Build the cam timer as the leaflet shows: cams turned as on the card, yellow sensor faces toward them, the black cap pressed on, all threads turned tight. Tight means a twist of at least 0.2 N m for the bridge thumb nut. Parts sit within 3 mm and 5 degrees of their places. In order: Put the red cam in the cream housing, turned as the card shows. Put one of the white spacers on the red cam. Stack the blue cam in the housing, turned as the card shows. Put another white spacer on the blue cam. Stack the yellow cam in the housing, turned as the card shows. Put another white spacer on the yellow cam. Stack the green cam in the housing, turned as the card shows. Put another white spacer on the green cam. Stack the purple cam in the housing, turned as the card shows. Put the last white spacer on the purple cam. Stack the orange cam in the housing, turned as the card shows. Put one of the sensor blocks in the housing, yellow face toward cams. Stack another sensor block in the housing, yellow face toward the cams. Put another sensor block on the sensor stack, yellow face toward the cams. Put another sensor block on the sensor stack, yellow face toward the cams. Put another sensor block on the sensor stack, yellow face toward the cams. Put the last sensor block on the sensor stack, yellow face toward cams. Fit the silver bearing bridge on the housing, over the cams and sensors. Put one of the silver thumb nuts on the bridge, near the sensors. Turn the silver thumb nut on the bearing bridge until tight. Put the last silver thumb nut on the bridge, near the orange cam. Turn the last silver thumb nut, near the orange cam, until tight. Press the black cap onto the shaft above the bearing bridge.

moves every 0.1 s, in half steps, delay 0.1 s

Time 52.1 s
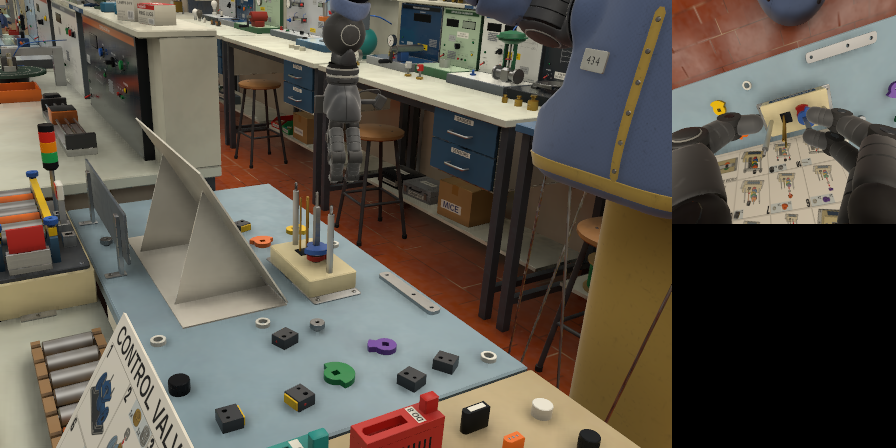C522 R504593550500600500521500402050t500463660i515536662m485535662e491472651

R498588568500456500500e501562558
R494590566500458500500e504562557
R493584564500460500500e507556554
R496574556500464500500
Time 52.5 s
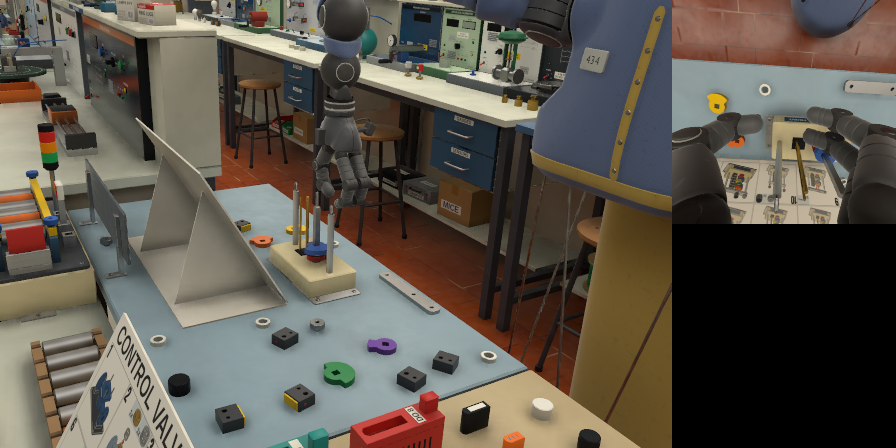C522 R503612565500600500553500415050t500463660i515536662m485535662e491484663

R499564542499472502500e506556541
R498556527501482503500e501564532
R501546515501490503500e500556523
R502532507
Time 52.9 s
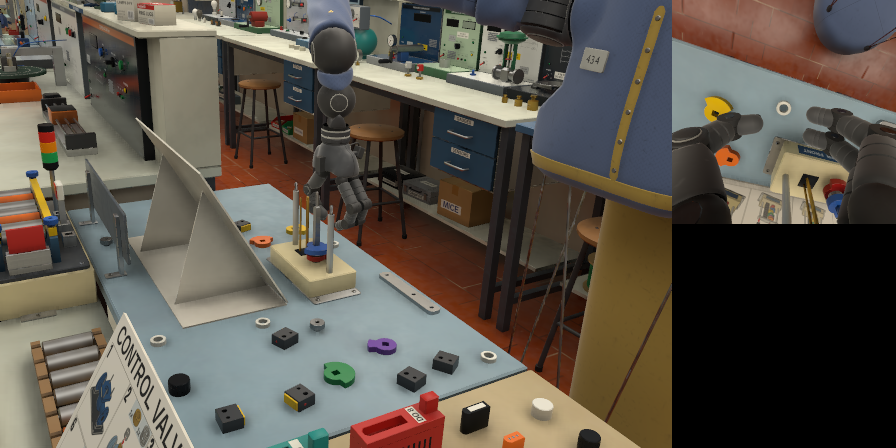C522 R501628575501600500570500428050t500463660i515536662m485535662e492496671

R502518501
R503506499500500500500
hold
hold
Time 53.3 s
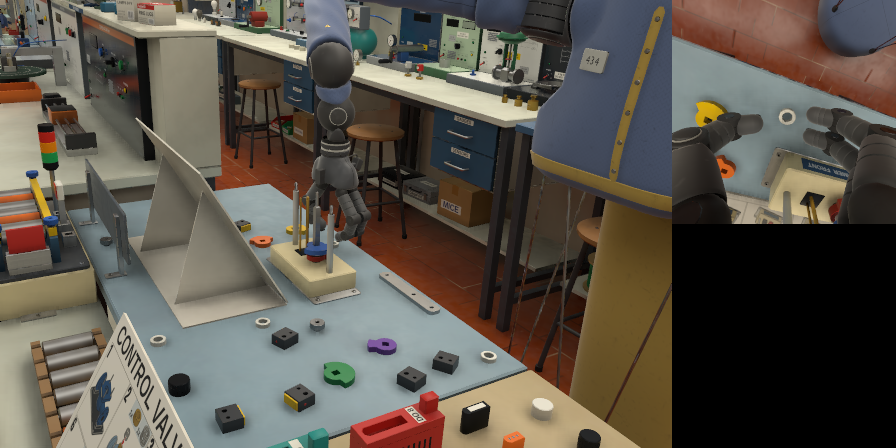C522 R501633576500600501571500430050t500463660i515536662m485535662e492500671

hold
R503500499t500505498i500495498m500495498
R503502497
R504506495
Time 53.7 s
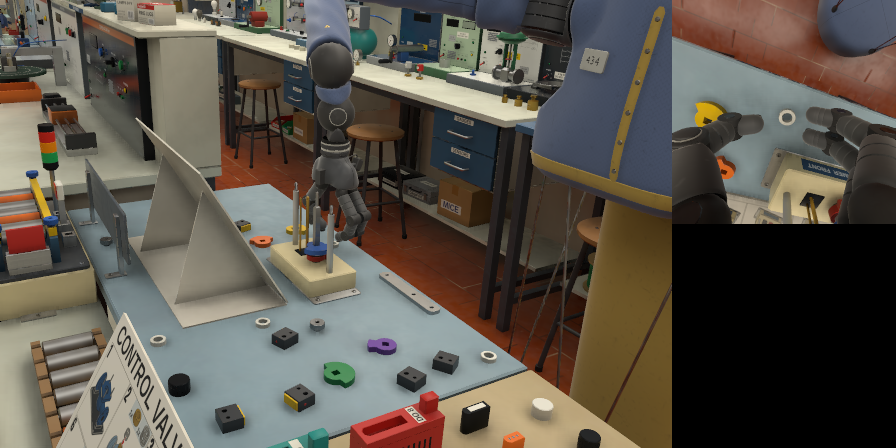C522 R501633576500600500571500430046t500465660i515534661m485533661e492500671

R502510494t500503500i500494500m500495500
R503512497t500503500i500499500m500499500
R503512497t500505499i500498499m500498499
R503510499t500501499i500499499m500499499
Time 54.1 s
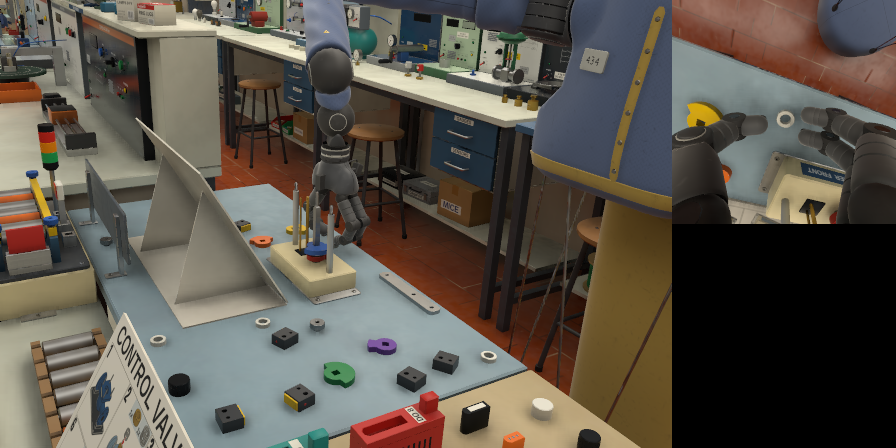C522 R501636575500600500571500430037t500470659i515529660m485529660e491502670

R503510499t500503499i500496499m500497499e501520509
R503508499t500505498i500494499m500495499e502530511
R503506499t500506497i500494498m500494498e503532514
R503504499t500499501i500500501m500500501e503518514
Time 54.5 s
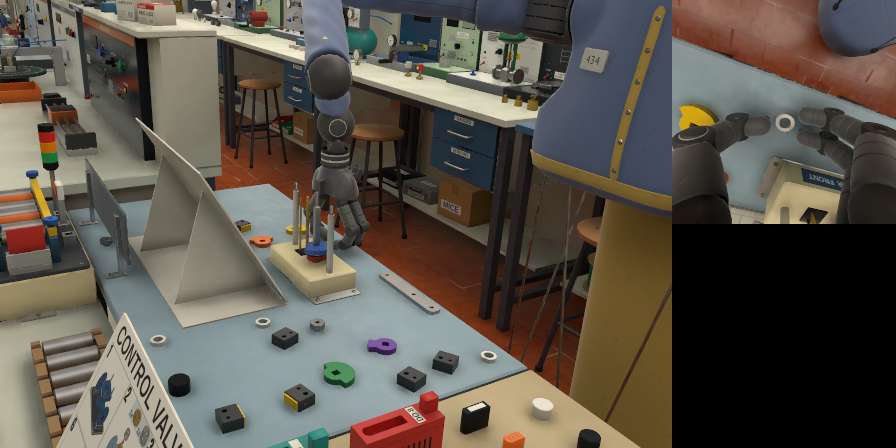C522 R501639575500600500571500430029t500474657i515525659m485526659e490506670

R502502501
hold
hold
Ri500501500
hold
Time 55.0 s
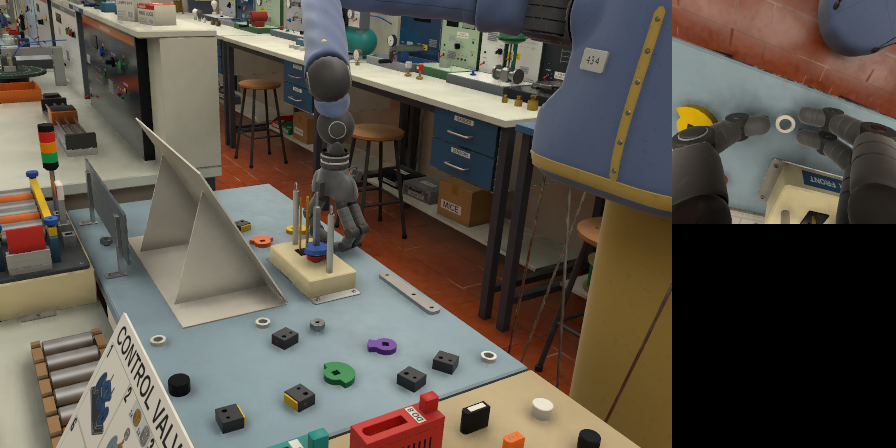C522 R501640575500600500571500430031t500472658i515526660m485526660e491508671

hold
R503500499
hold
R503500499
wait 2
Rt500504500i500496500m500496500
Rt500505500i500495500
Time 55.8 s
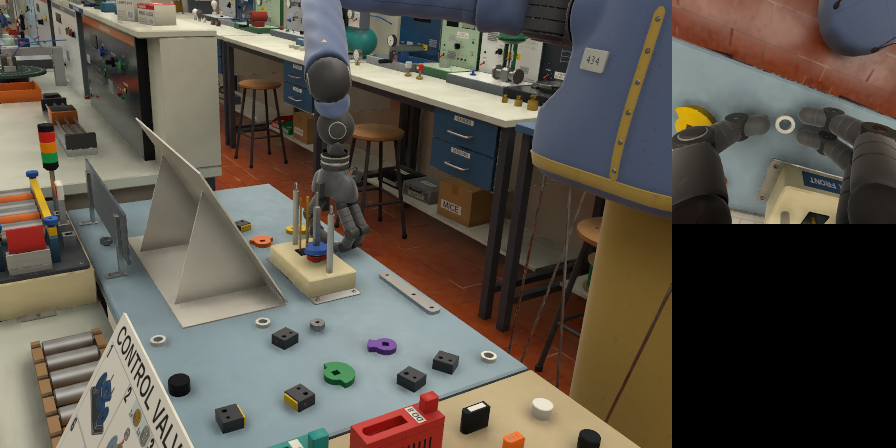C522 R501640575500600500571500430031t500472658i515526660m485526660e491508671

Rm500496500
Rt500503500i500495500m500496500
Rt500502500i500495500m500496500
Rt500502500m500496500
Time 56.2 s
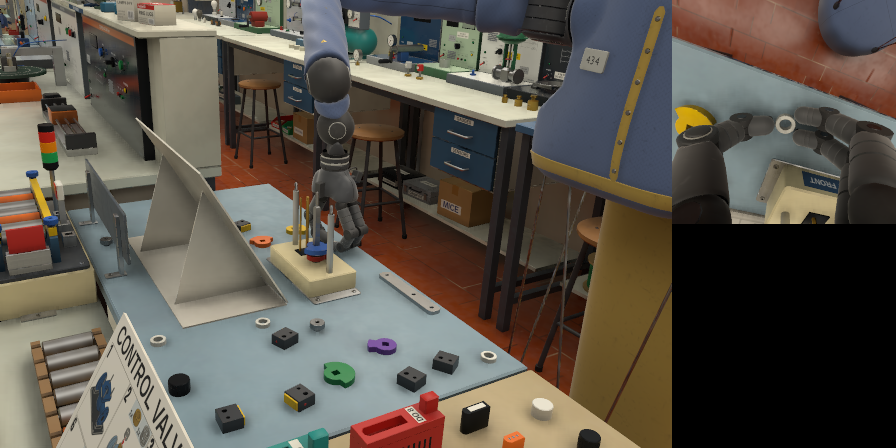C522 R501640575500600500571500430021t500477658i515521660m485521659e491508671

Rt500503500i500495500m500496500
Rt500503500i500495500m500496500
Rt500504500m500496500
Rt500499500i500501500m500501500
Rt500501499i500499499m500499499
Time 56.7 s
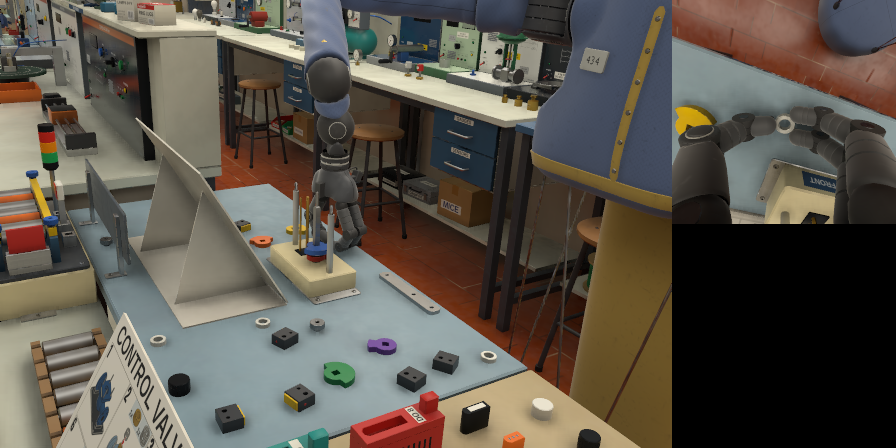C522 R501640575500600500571500430015t500479659i515516660m485517660e491508670

Rt500503498i500498498m500498499
R503496499t500504498i500497498m500497499
R503482499t500505499i500496499m500496499
R503464497500496500500t500504499
R506442489500488500500
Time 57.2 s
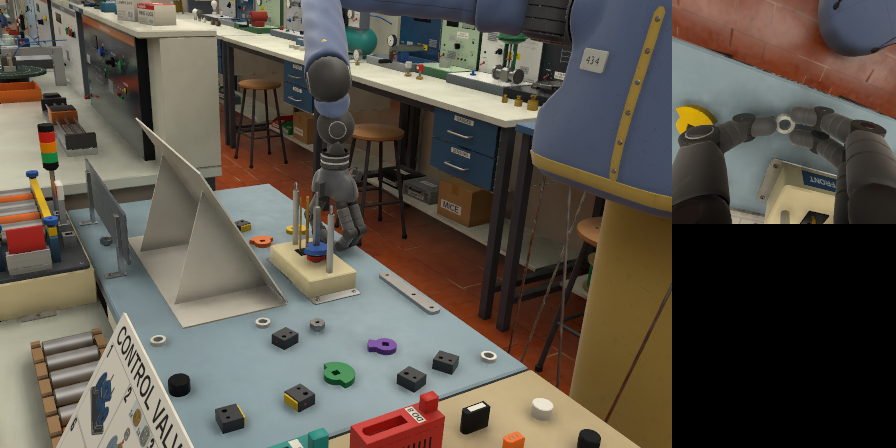C522 R501639575500600500571500430014t500480658i515516660m485517660e491507671

R509424478500478500500i500495498m500495498e501460496
R512408464500464500500e498446482
R516398453500450500500e496442471
R518394447502444501500e494440459
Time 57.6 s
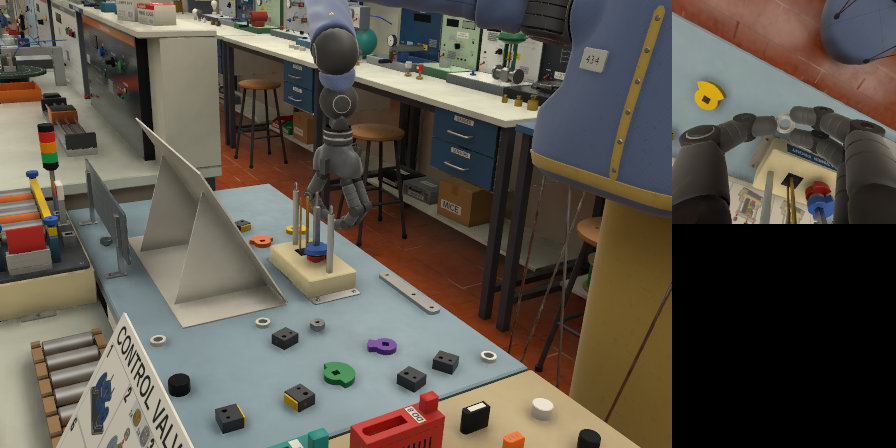C522 R503624570500600499582500443013t500480658i515516660m485517660e491499669

R518394442501442498500e496436460
R513398438501440498500e497436456
R503404435501440498500e498434448
R490422432500442500500e504420438
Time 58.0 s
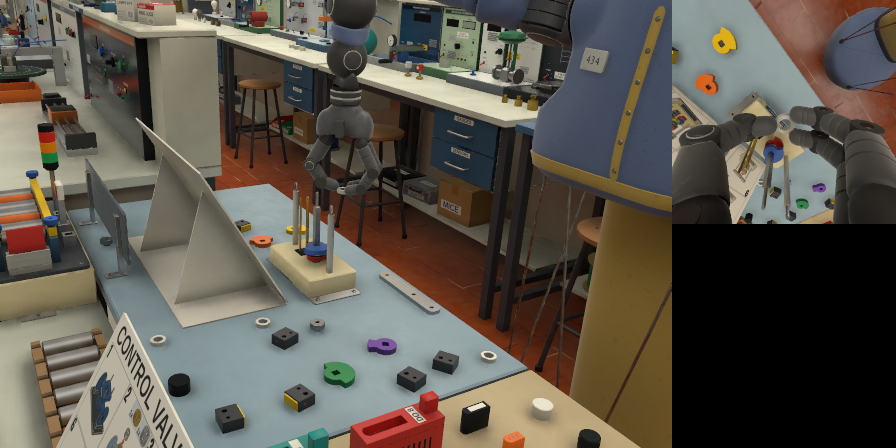C522 R506601559500600499599500483013t500480658i515516660m485517660e490484660

R478444429500446500500e503430435
R466470427500450500500e495464434
R457488428500452500500e489488438
R460498438500458500500e489498444
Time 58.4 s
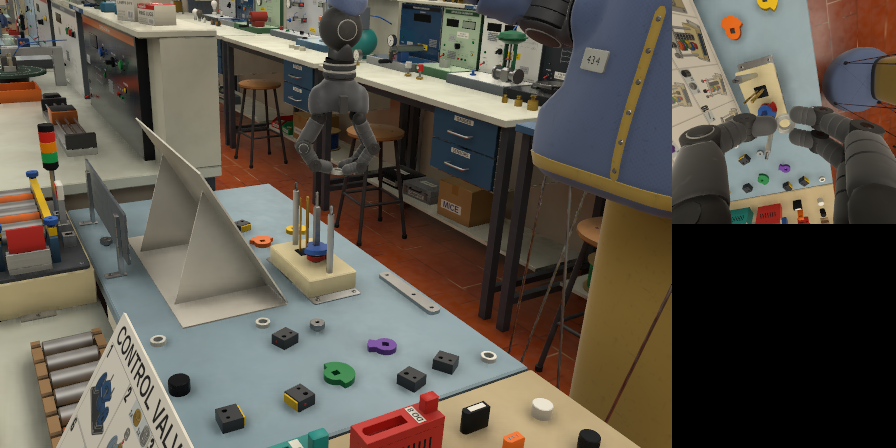C522 R501589544500600500597500524013t500480658i515516660m485517660e490470645

R472502451500466500500e491502456
R484510468497478501500e493508474
R495514485497490501500
R501510496
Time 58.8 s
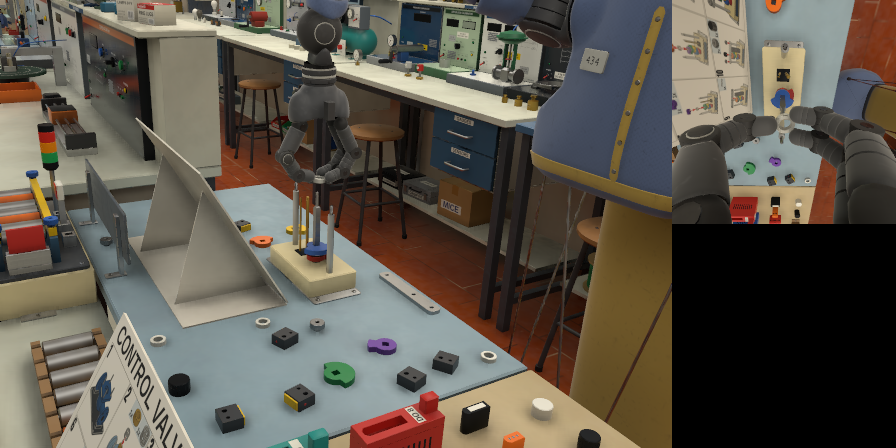C522 R494590533501600501588499548013t500480658i515516660m485517660e488469634

R503502499499500502500
hold
hold
R502502501
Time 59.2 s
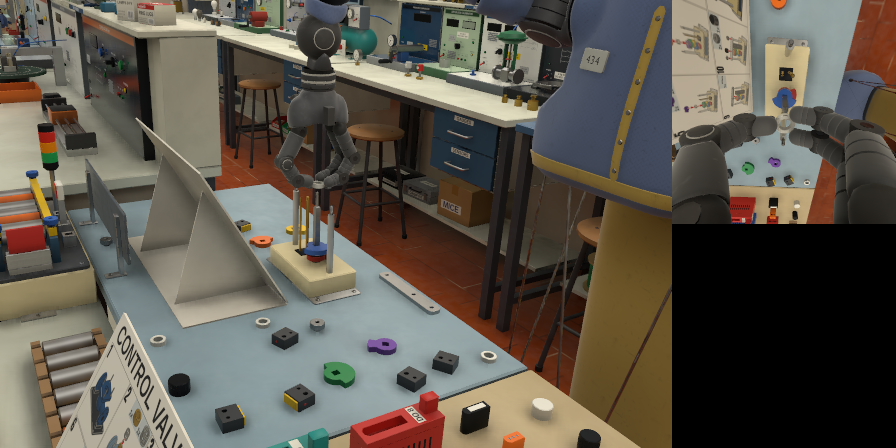C522 R493592532500600500587500549013t500480658i515516660m485517660e488470634

R503508503
R503510503
R504508501
R503508499
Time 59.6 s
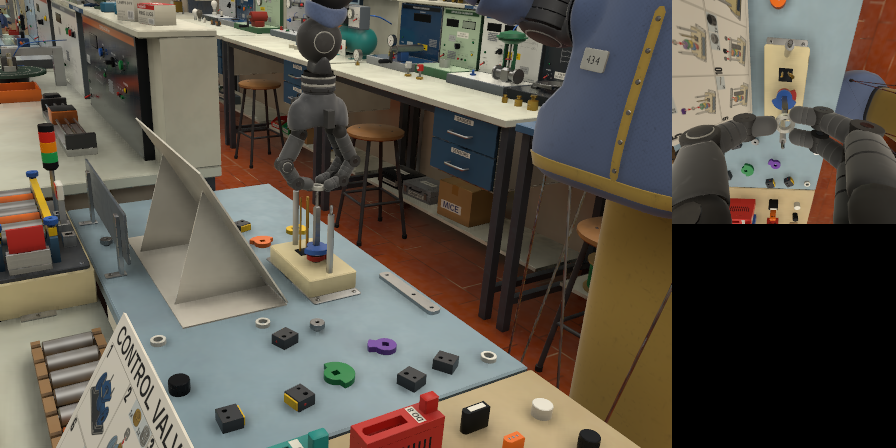C522 R493594533500600500587500549013t500480658i515516660m485517660e487471634

R503510499
R503516499
R504520500
R504520500
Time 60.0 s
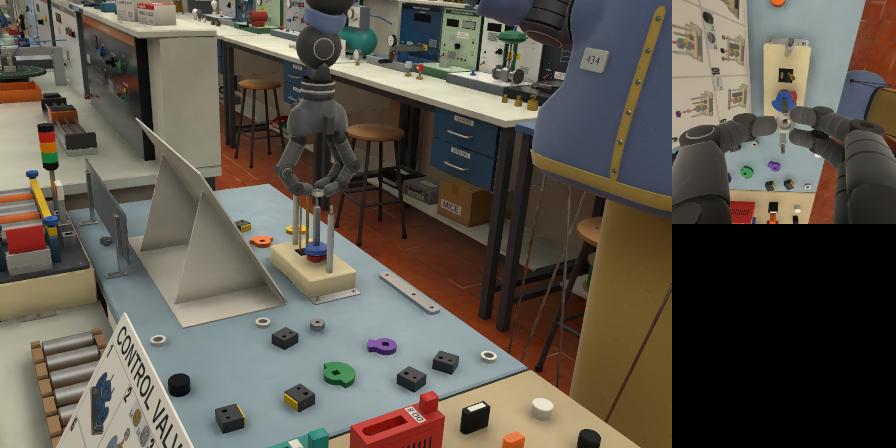C522 R493596533500600500587500549013t500480658i515516660m485517660e487473633

R503518499
R503514499
R502510501
R502508501
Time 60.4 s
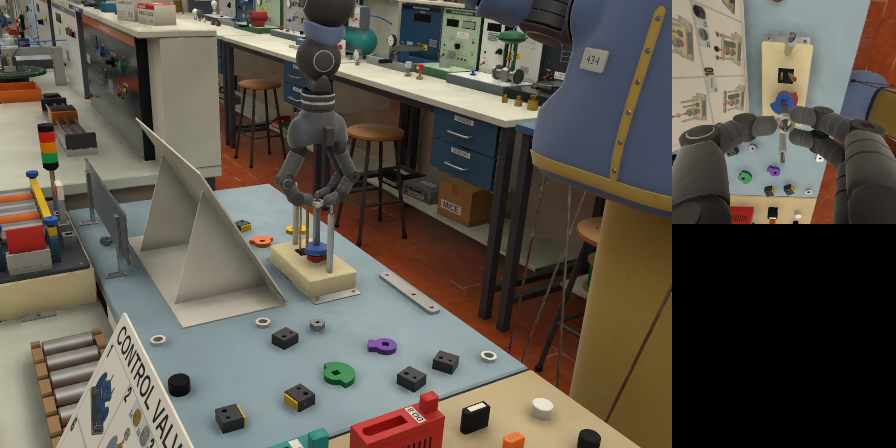C522 R493601533500600500587500549013t500480658i515516660m485517660e486476633

R503510499
R503514499
R503518499e498510495
R503524499t500503499i500495497m500495496
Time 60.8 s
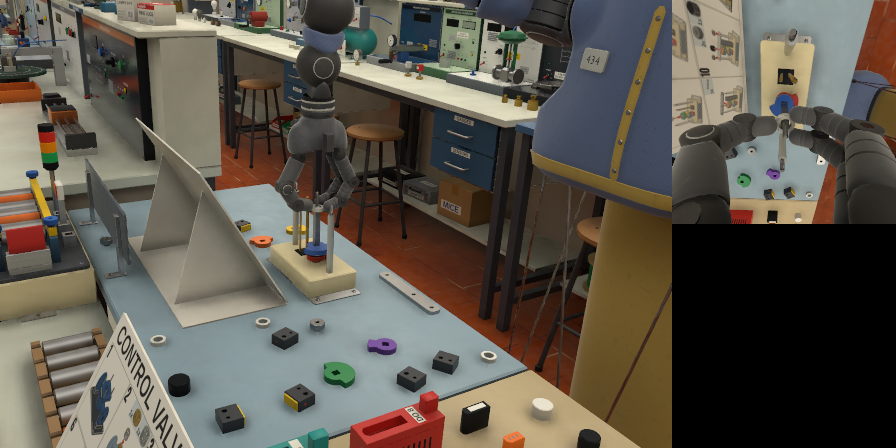C522 R493604533500600500587500549013t500480658i515516660m485517660e485478632

R503528499
R504530500
R504532500
R503534499
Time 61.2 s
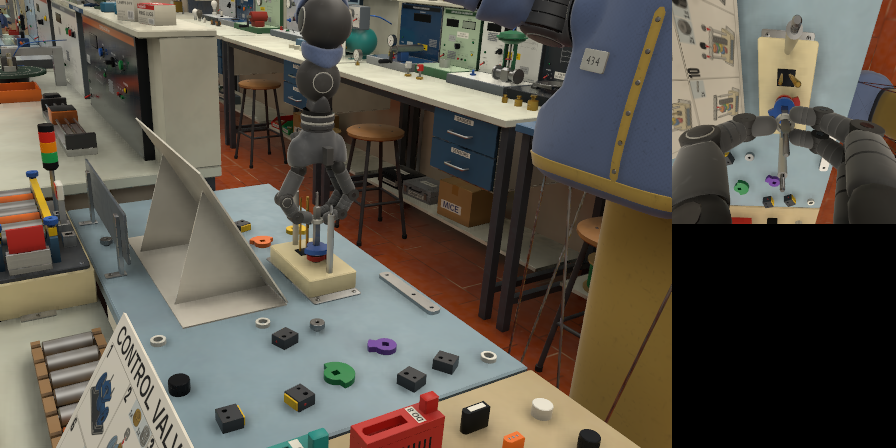C522 R493611533500600500587500549013t500480658i515515660m485517659e484481631

R503534499
R503528499
R503522499e496512499
R503514499
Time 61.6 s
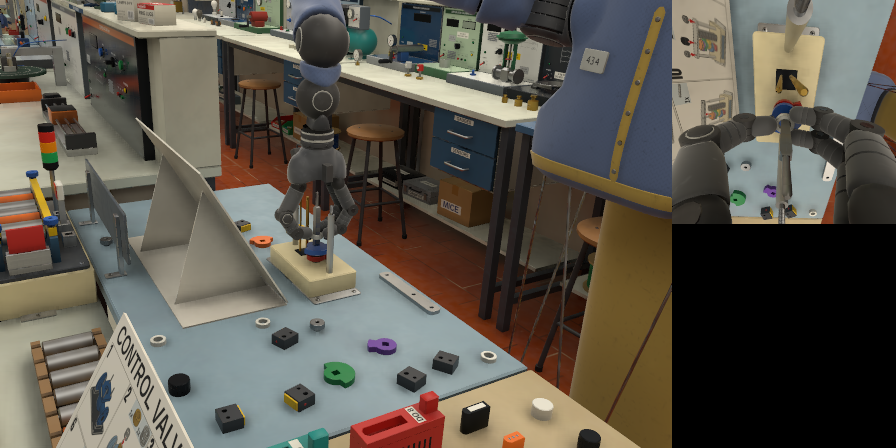C522 R493618533500600500587500549014t500480658i515515660m485517659e483486629

R503508499
hold
R503500499
hold
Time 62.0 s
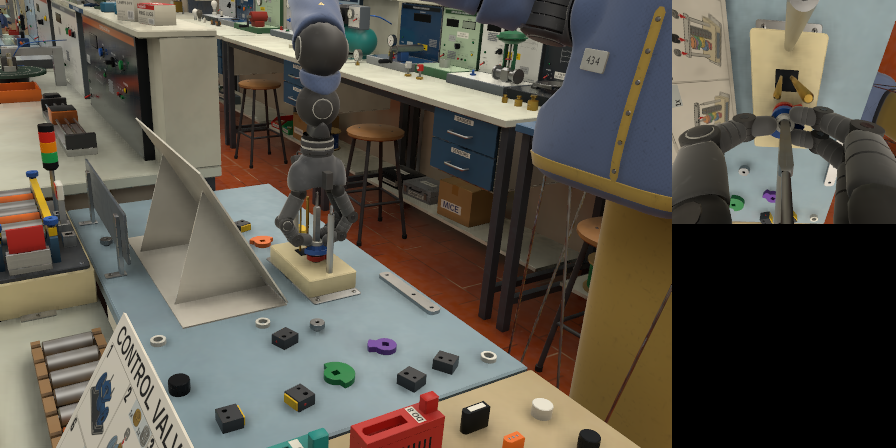C522 R493621533500600500587500549014t500480658i515515660m485517659e482487629

R503498499
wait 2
Rt500502500i500498499m500498499
Rt500499500i500499500m500499500
Rt500498500i500502500m500502500
Rt500497500i500503500m500503500
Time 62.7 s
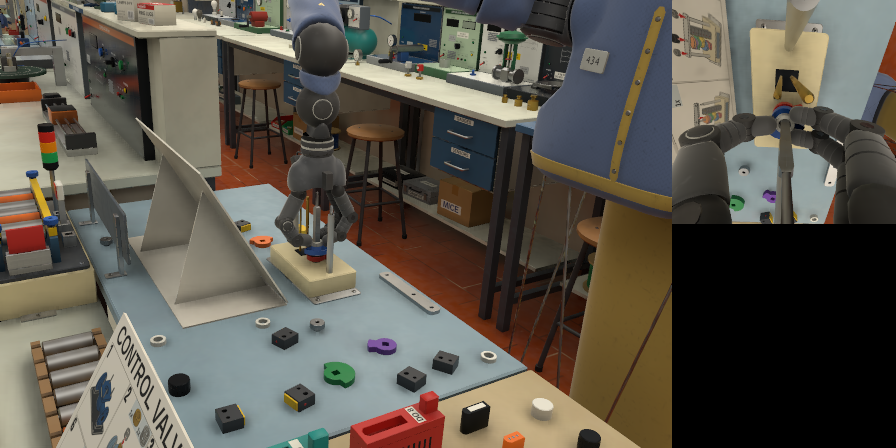C522 R493621533500600500587500549014t500480659i515515660m485517659e482487629

Rt500496500i500505500m500505500
Rt500493500i500510500m500508500
Rt500486501i500517500m500515501
Rt500489500
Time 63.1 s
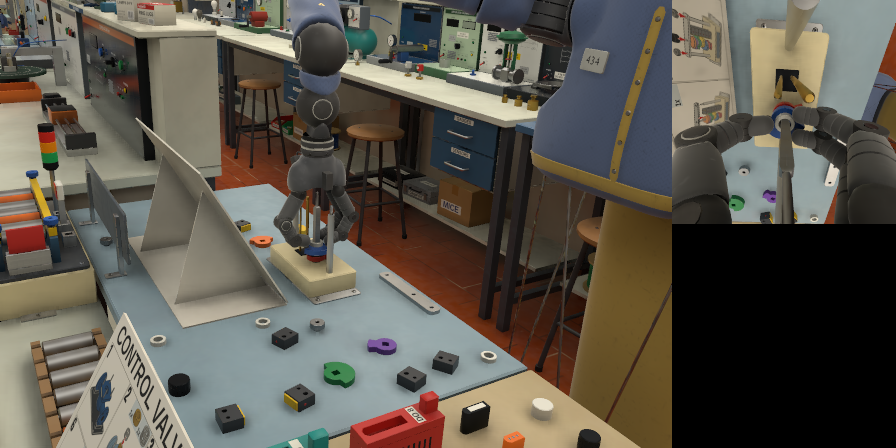C522 R493621533500600500587500549021t500476659i515519660m485521660e482487628

Rm500509500
Rt500497500
hold
hold
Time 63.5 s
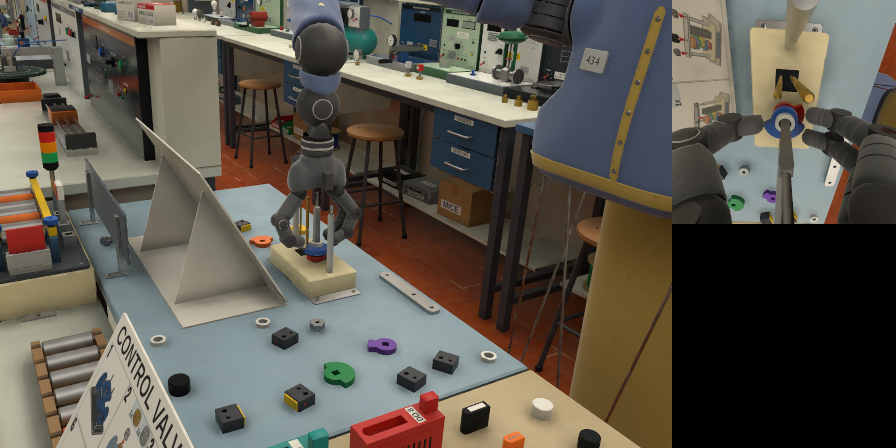C522 R493621533500600500587500549047t500464659i515534660m485534660e482487629

R503490499
R503474499
R503454499t500501499
R504434501
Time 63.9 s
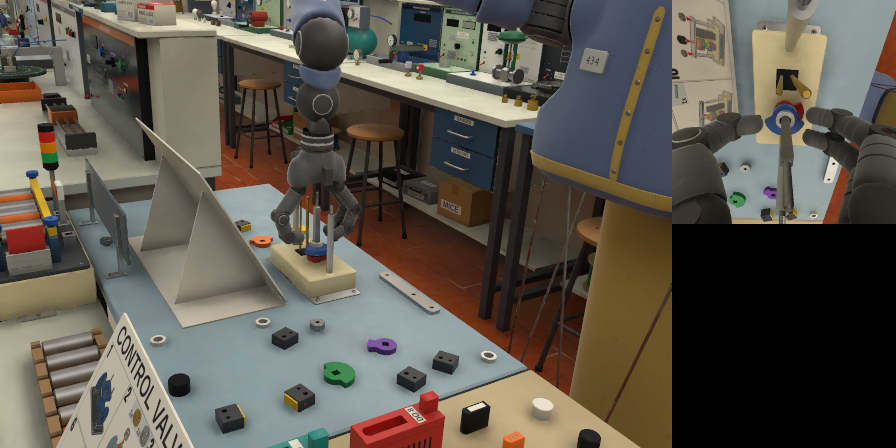C522 R493618533500600500587500549049t500463659i515535660m485535660e483486629

R503414499e514452518
R503398499e520442516
R500398504502504501500e519448522
R499412513503512499500e516462530
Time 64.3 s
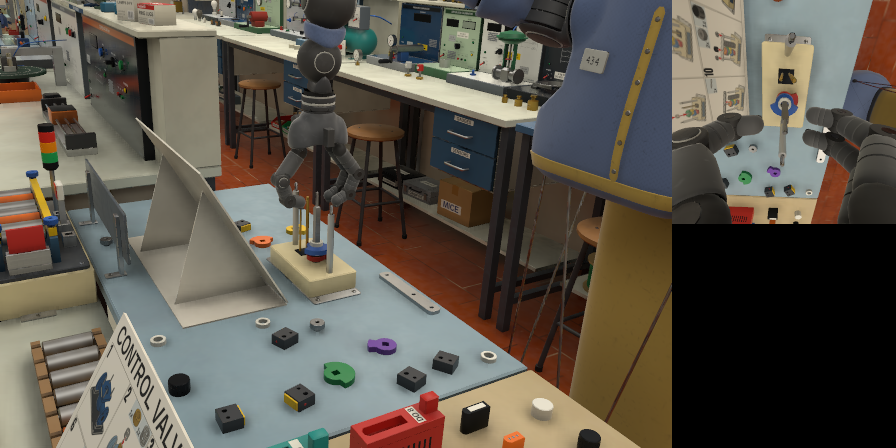C522 R493599533500600499587501549048t500464658i515535660m485535660e486476633

R498434529501526498500e516476542
R495458547500540500500
R492478561502552501500
R489490569503562499500
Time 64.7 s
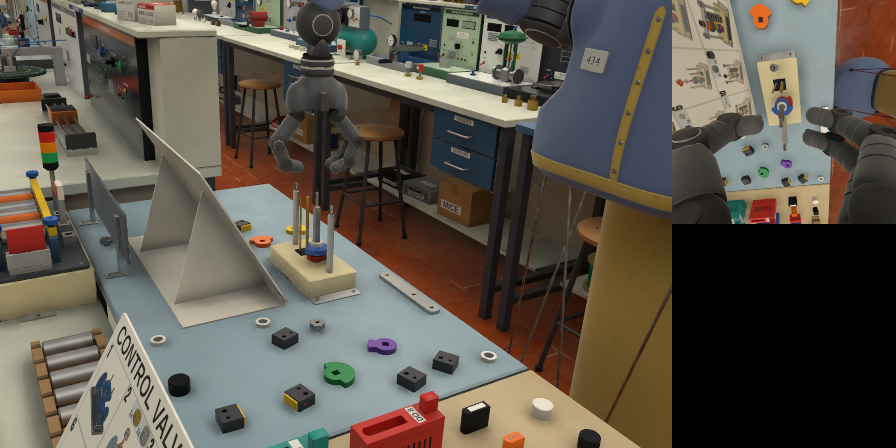C522 R492587541500600499596501527048t500464658i515535660m485535660e490469643

R490500571503566499500e512524575
R492508572502566501500e517518575
R495518571502566501500e523500564
R497528570502566501500e521506562
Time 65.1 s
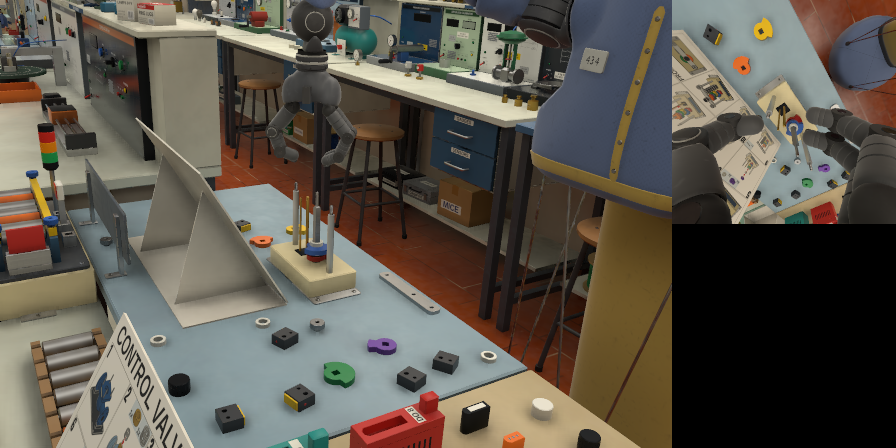C522 R489588557500600500598500478048t500464658i515535660m485535660e493473659

R496534567502568501500e516528564
R496542567502568501500e513544567
R497548565500566500500e515546561
R497552559500566500500e514552559
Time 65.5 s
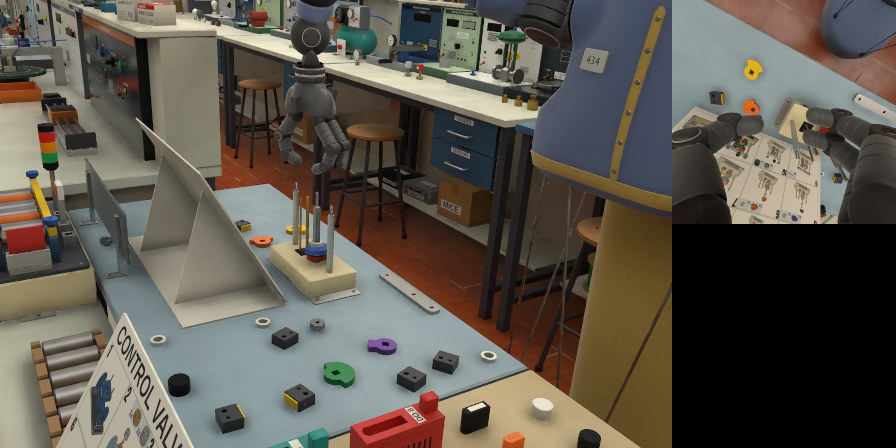C522 R488597572500600500574500433048t500464658i515535660m485535660e497477672

R495550554502566501500e512560554
R492548548502566501500e512554547
R488546543501566503500e512544541
R488546538501566503500e511538534
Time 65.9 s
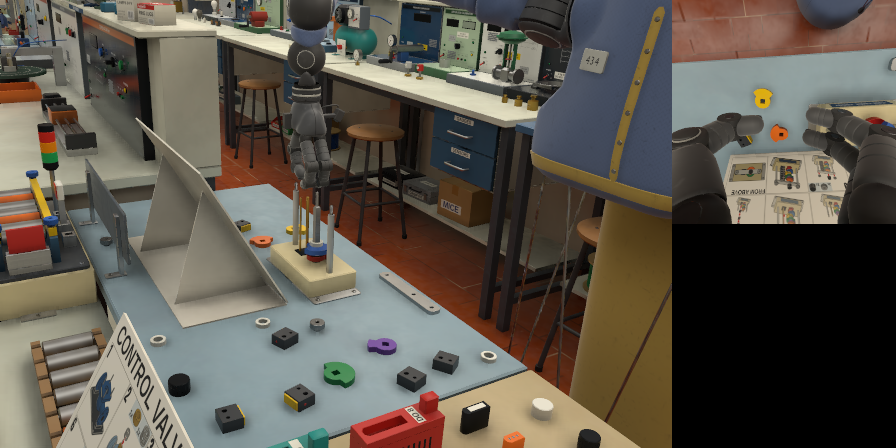C522 R486608583501600500532500405048t500464658i515535660m485535660e500488683

R487544534500566500500e511534528
R484542530500566500500e510532525
R483540528501562503500e507530520
R485540522501556503500e504528512
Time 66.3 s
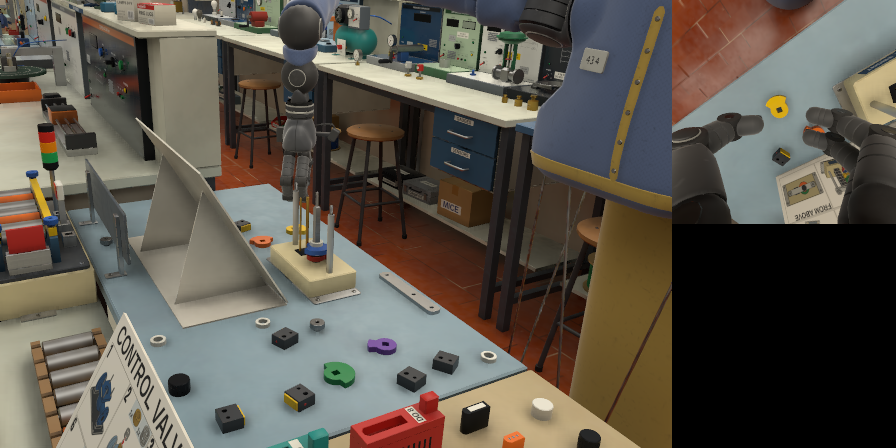C522 R482617590501600500488500401048t500464658i515535660m485535660e502495689

R487542517499548502500e503526510
R491544512500536500500
R495540509500522500500
R499530504499510502500
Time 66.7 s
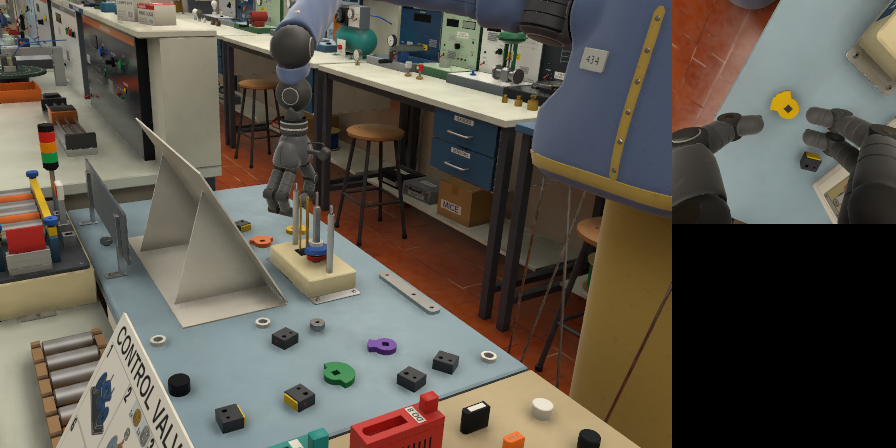C522 R479627594501600500454501411048t500464658i515535660m485535660e502500690

R502516501
hold
R503498499
hold
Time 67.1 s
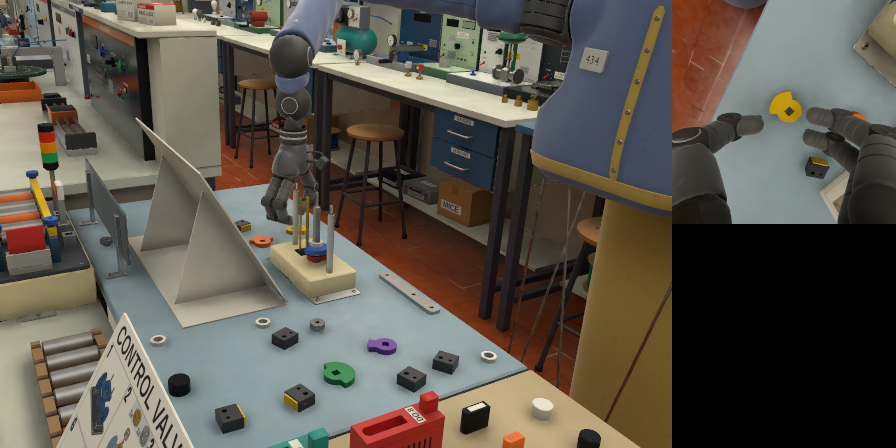C522 R478632595500600500450500414048t500464658i515535660m485535660e501502690

hold
R506502496500502500500
R508508495
R509516493
R508518495e496520494
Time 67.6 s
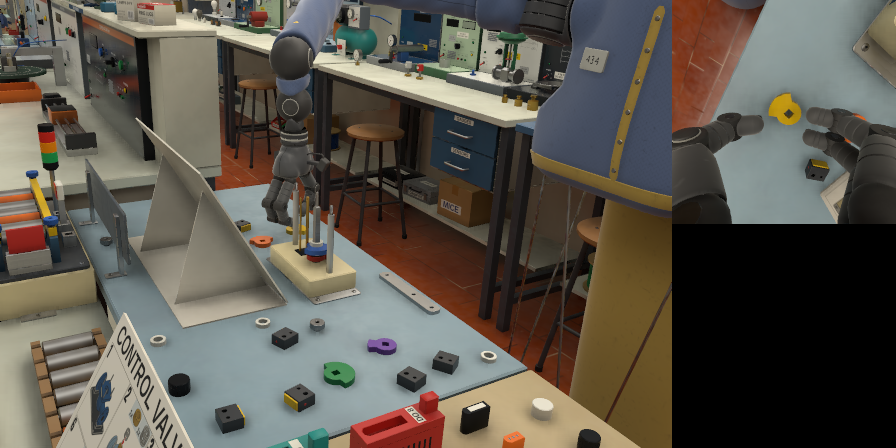C522 R479634594500600500449500414048t500464658i515535660m485535660e501503689

R507518498e499526502
R504516500e500524504
R503512499e500518504
R503508499
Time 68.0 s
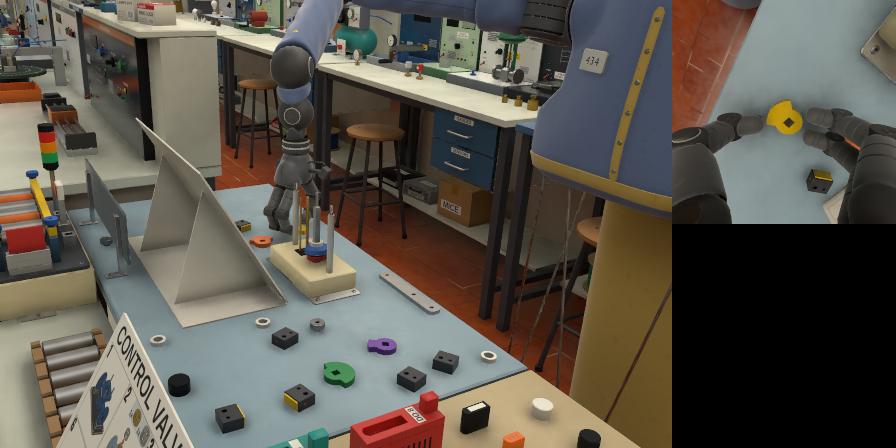C522 R480638594500600500449500414048t500464658i515535660m485535660e500507689

hold
hold
hold
hold
Rt500503500i500496500m500496500
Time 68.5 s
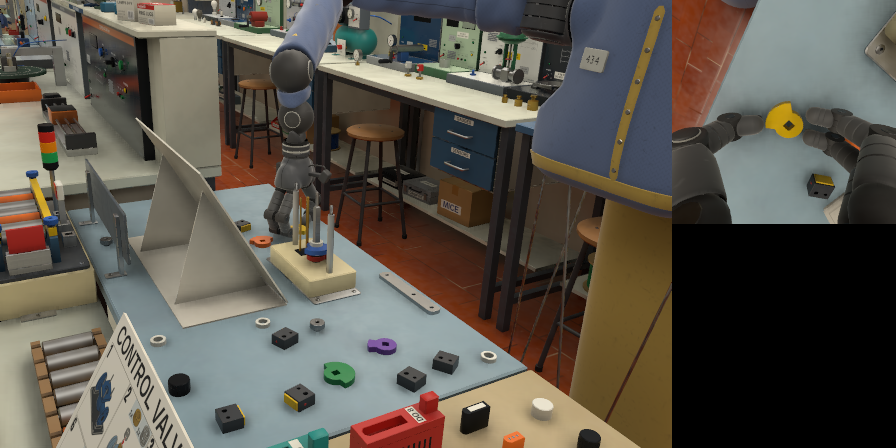C522 R480639593500600500449500414048t500464658i515535660m485535660e500508689

Rt500504500i500495500m500495500
hold
Rt500506500i500495500m500495500
Rt500501500i500495500m500499500
Ri500495500m500501500
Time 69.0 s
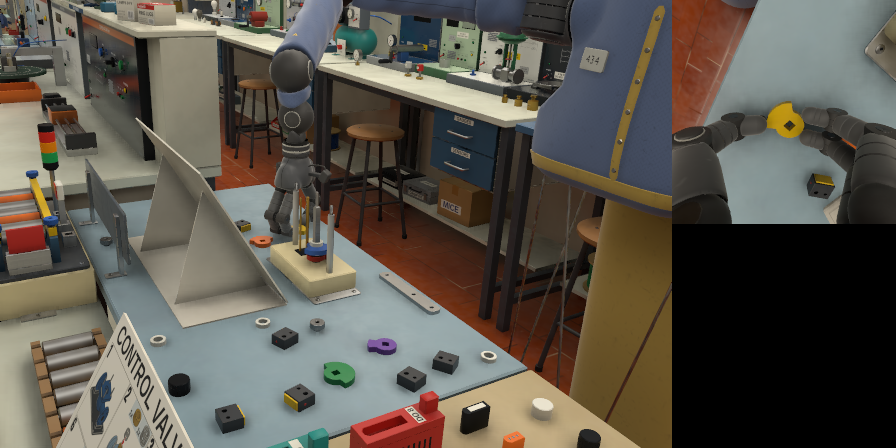C522 R480639593500600500449500414039t500468658i515530660m485530660e500508689

Rt500501499i500499499m500498499
Rt500505498i500498498m500496498
R502494501m500496499
R503482499500498500500t500506498i500497499m500496499
R506464496500494500500
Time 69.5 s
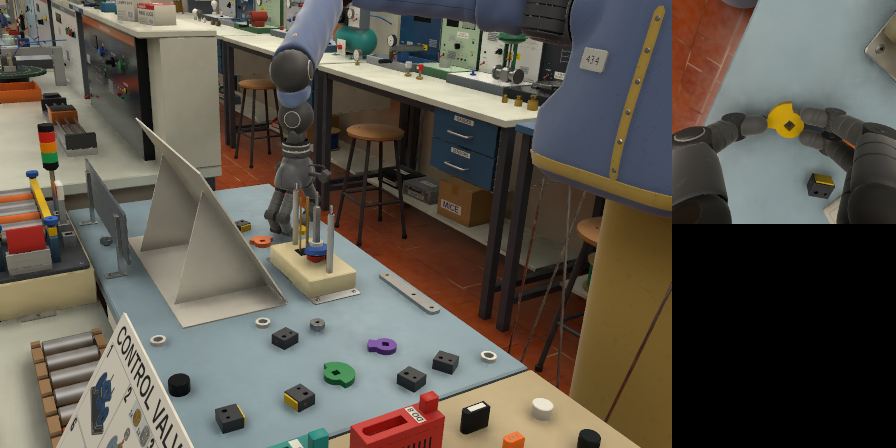C522 R480639594500600500449500414037t500469658i515528660m485530660e500508689

R515444489500482500500i500496499m500495499
R526428482500468500500
R539422472500452500500t500506498i500495498e500466494
R547422460500438500500m500494498e493458478
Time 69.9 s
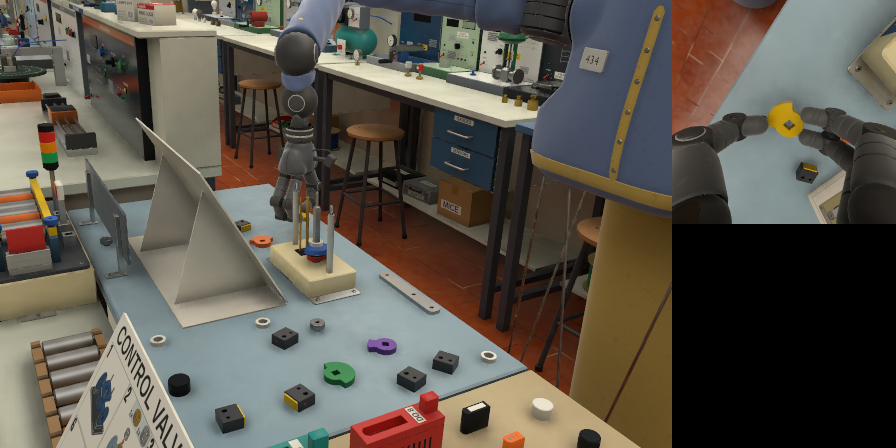C522 R482628592500600499461499408036t500470658i515528660m485529660e501504690

R547422449503430499500t500507498i500494498m500493498
R545420444503430499500t500508497
R536418433501430498500i500493498
R529416423501430498500e477448438
